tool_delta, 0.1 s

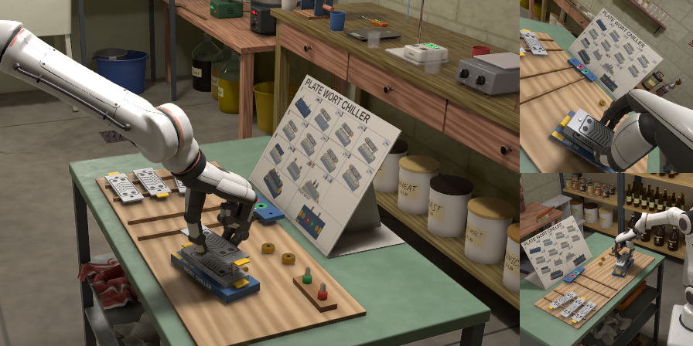R -65 710 1300, -2 100 0, 78 1 63, 45, tips 21 33 177, 34 99 178, 9 99 178, -14 61 80, -31 59 72. Base. Camera 806, 1 40 92, 100 -3 0

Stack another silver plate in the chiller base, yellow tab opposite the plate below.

R500501503500500500485t504534491i498482496m499484495r499500500l501500501 B500500500
